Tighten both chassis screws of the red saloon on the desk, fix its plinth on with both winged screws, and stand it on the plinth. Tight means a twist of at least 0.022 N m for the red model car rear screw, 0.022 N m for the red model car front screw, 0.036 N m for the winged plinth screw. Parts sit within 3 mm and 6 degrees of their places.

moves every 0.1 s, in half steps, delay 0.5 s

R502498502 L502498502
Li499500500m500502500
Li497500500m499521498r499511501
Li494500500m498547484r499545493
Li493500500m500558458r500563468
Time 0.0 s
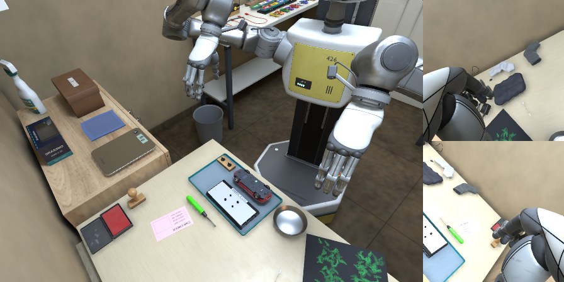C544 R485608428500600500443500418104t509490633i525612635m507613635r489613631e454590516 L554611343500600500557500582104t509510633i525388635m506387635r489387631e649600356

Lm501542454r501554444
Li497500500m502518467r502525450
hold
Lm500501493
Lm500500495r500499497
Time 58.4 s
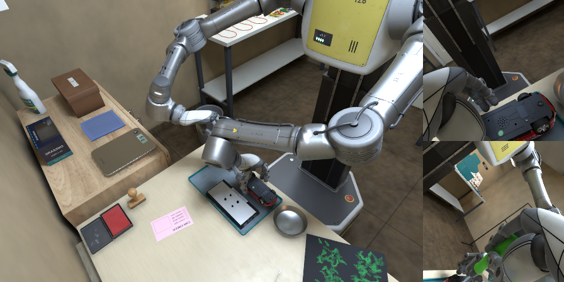C544 R491648407547582467587450500003t521560623i527580638m505579639r489543571e470596499 L519677383512598486424500435068t512491634i526407635m507406636r489457571e569597351

L503486495502402502500
L505490495502400502500
L506490497500400502500
L507492495500402502500
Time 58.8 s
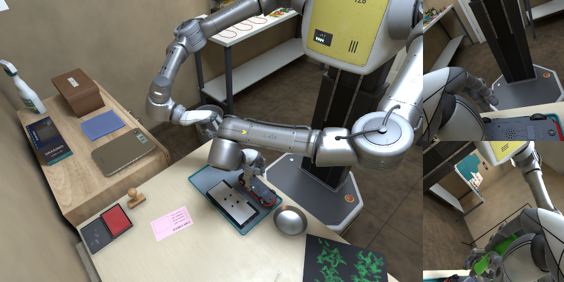C544 R491648407547582467587450500003t521560623i527580638m505579639r489543571e470596499 L519671383517598492460499408068t512491634i526407635m507406636r489457571e577596343

L507494495500402502500
L509494496500400502500
L510496500500402502500e588578516
L510496500501402504500e579608542
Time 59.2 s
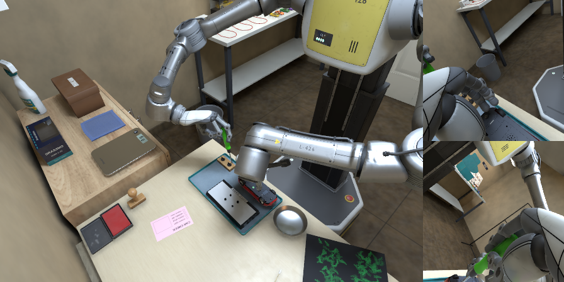C544 R491648407547582467587450500003t521560623i527580638m505579639r489543571e470596499 L519668382517598506538499407068t512491634i526407635m507406636r489457571e601597329

L508498499501402504500e562618562
L508498497498402502500
L508500497498408500500
L506500497498418500500
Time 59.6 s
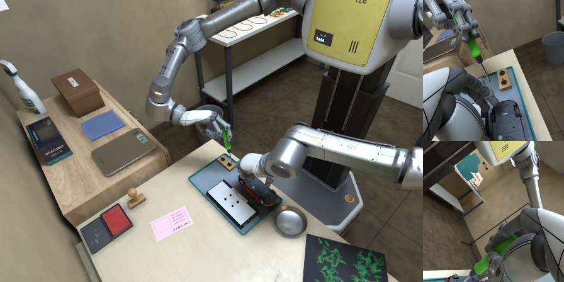C544 R491648407547582467587450500003t521560623i527580638m505579639r489543571e470596499 L520667381510598515589498454068t512491634i526407635m507407636r489457571e619604327

L506500499496434501500
L506500501496450501500
L504498501498466500500
hold
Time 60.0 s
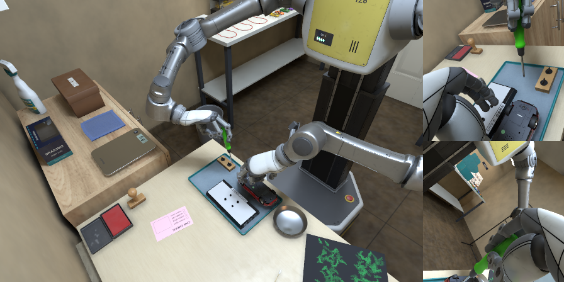C544 R492648407547582467587451500003t521560623i527580638m505579639r489543571e470596499 L521666380497598518598499521068t512491634i526407635m507407636r489457571e628627341

hold
hold
hold
L504522499497502505500i500499500e512502500
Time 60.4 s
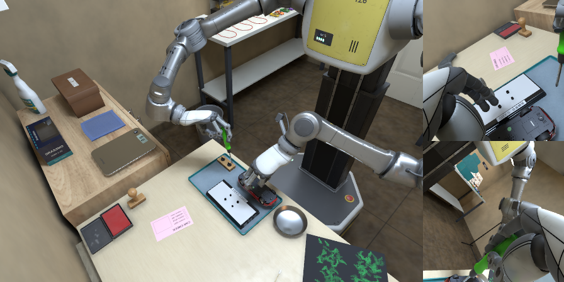C544 R491648407547582467587450500003t521560623i527580638m505579639r489543571e470596499 L522666379489598515580500560068t512491634i526407635m507407636r489457571e627637352

L506544499496504509500
L508558501498504511500
L508558501499502508500
L506550499
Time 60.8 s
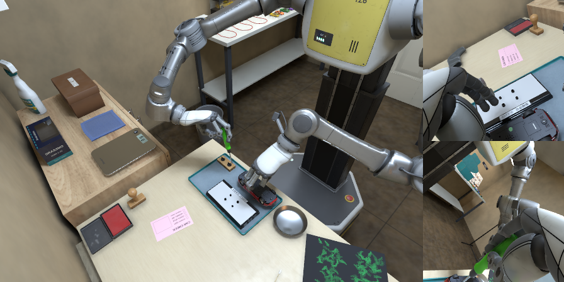C544 R491648407547582467587450500003t521560623i527580638m505579639r489543571e470596499 L522666379489598514578500563068t512491634i526407635m507407636r489457571e626638352

L502536500498500502500
L500520502
hold
hold
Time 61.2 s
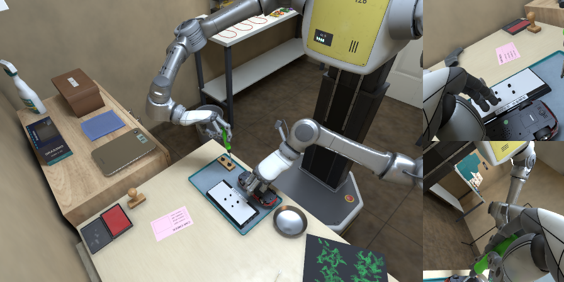C544 R491648407547582467587450500003t521560623i527580638m505579639r489543571e470596499 L522675379484598513579505561069t512491634i526406635m507407636r489457571e631639354

hold
Lt501496500i500503500m500504500
Lt501495500i500505500m500505500
Lt501495500m500505499
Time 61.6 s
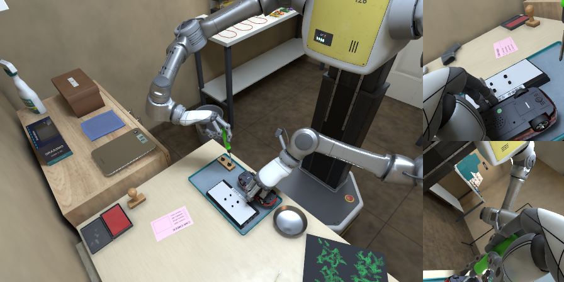C544 R491648407547582467587450500003t521560623i527580638m505579639r489543571e470596499 L522682379483598512579507561069t512491634i526406635m507407636r489457571e634642357

Lt501496500i500505500m500505499
Lt501496500i500505500m500505500
Lt501496500i500505500m500505500
Lt500501500i500505500m500499500
Lt500493500i499503500m500503500
Lt501479497i499509499m500509498r500500497
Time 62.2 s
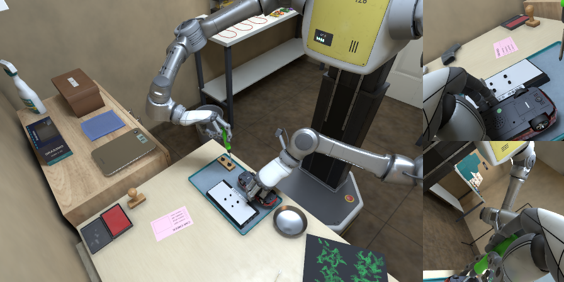C544 R491648407547582467587450500003t521560623i527580638m505579639r489543571e470596499 L522682379483598512579507561059t513487634i526411635m507412635r489457571e634642357

Lt503465492i498515497m500516496
R504500499498494500500 Lt503464491i498518497m500517495r500500497
R507502495496482503500 Lt503463490i498520496m499519494r500500497
R512504490493468505500 L500496502499500496500t503464490r500500497
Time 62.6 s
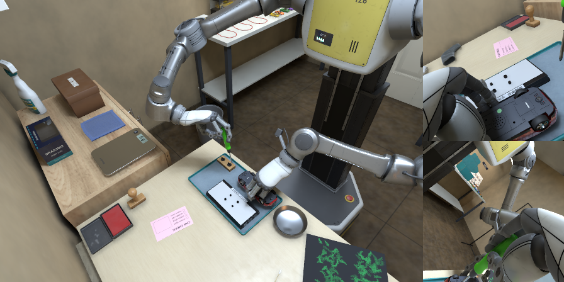C544 R491648407547582467587450500003t521560623i527580638m505579639r489543571e470596499 L522682379483598512579507561055t513486634i526415636m507414635r489457571e634642357

R517504485489458508500 L498496502495500493500t503464490m499519495r500500497e474492491
R519506484488450510500 L497494505492500487500t503464490r500499497
R521506482488442510500e522490400 L497492507488500482500t503464490r500499497
R523508482488440510500e527490395 L494490509486500480500t503464490r500499497
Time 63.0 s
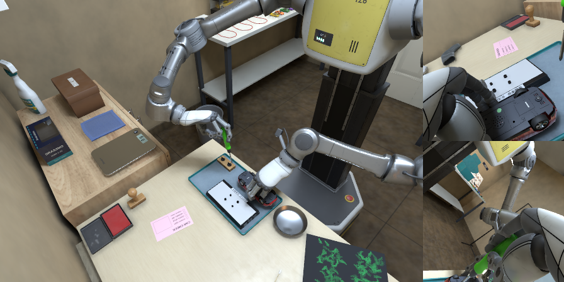C544 R492648407548582467587451503003t521560623i527580638m505579639r489543571e470596496 L522682379483598512579507561052t513483634i525415635m507415635r489457568e634642357

R523510480486440513500e530486401 L494490509484500481500t503464490r500499497
R523514482486444513500e528476409 L494492509483500483500t503464490
R519516484490450512500e527472418 L494492511483500485500t503464490r500499499
R514516487492460512500e524472431 L494494511485500486500t502464490r500499499
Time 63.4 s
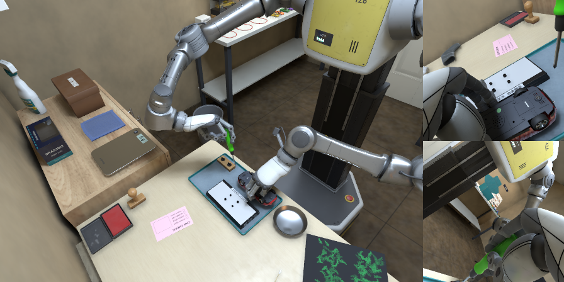C544 R495650404552582477584457534003t521560623i527580638m505579639r489543571e473596480 L522682379489599508579504561051t513483634i525415635m506415635r489456564e628641356

R510514490494468509500e523480447 L496494509488500490500t502464490
R507510495495480507500e516490466 L497496507491500494500t502464490
Lt502464490
R502498502500498502500 L500498502t502464490
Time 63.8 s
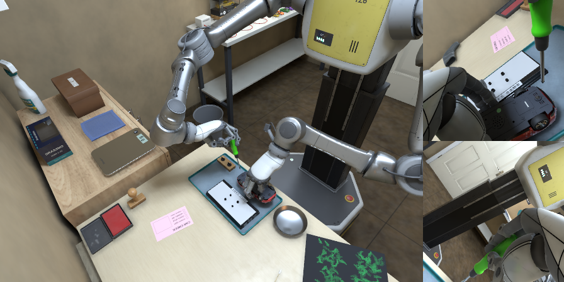C544 R499653400553584490565468569003t521560623i527580638m505579639r489543571e478592463 L521680381502600496579500561051t513483634i525415635m506415635r489455561e617640357

Lt502464490
Lt502464490
Lt502464490
Lt502464490
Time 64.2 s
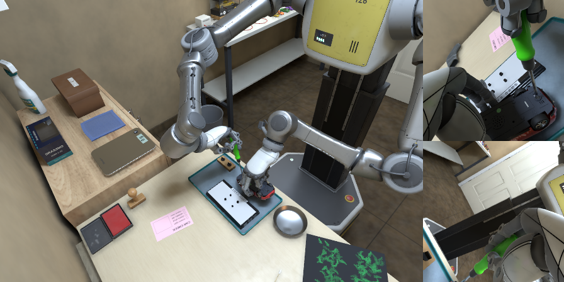C544 R500656398549587497552474582003t521560623i527580638m505579639r489543571e481589456 L520679382509599489579500561051t513483634i525415635m506415635r489454560e612640359

L500500502t502464490
Lt502464490
Lt502464490
Lt502464490
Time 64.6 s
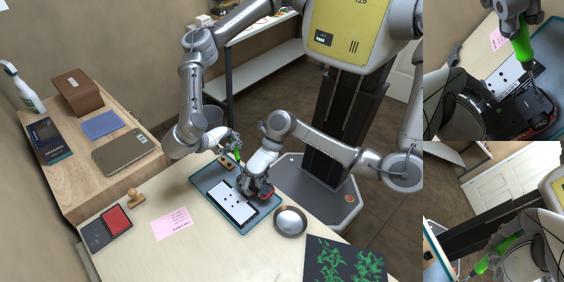C544 R500656398549587497551474582003t521560623i527580638m505579639r489543571e481589456 L520679382509599489579500561051t513483634i525416635m506415635r489454560e612640359

Lt501464490
Lt501464490
R504500497502500502500 Lt501464490
R507500493505498505500 Lt501464490i499519497
R507502493505498505500 Lt501464490
R504506497 Lt501464490
R502508500 Lt501464490
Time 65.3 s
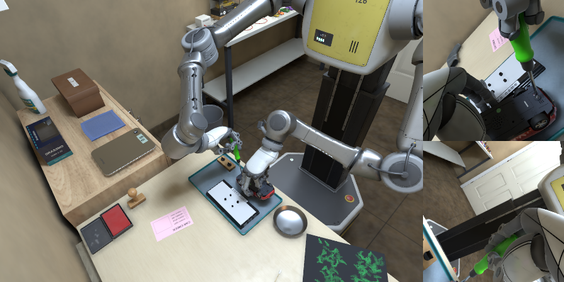C544 R500656398549587497552474582003t521560623i527580638m505579639r489543571e481589456 L520679382509599489579500561051t513483634i525416635m506415635r489454560e612640359

R502508502500504498500 Lt501464490
R501506506503522495500 Lt501464490
R498508509508546490500 Lt501464490
R493510516512568486500e468524571 Lt501464490
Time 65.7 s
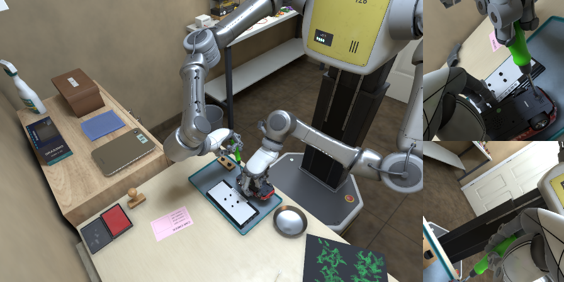C544 R501657397547588500552472581003t521560623i527580638m505579639r489543571e483589453 L520679382509599489579500561051t513483634i526416635m507415635r489454560e612640359

R492510522515586481500e457526606 Lt501464490
R496510523514594479500e453528633 Lt501464490
R500510524514594479500e463530649 Lt501464490
R504508524516594479500e477534659 Lt501464490
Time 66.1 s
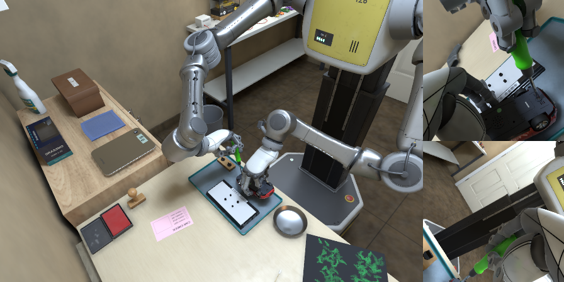C544 R501658398549587496562468572003t521561623i527580638m505579639r489543571e482591456 L520679382508599488579500561051t513483634i526416636m507415635r489454560e612640359

R508508523516596479500e492538666 Lt501464490
R512506522516596479500e511544667 Lt501464490
R516506521514592479500 Lt501464490
R517504515511578482500 Lt501464490
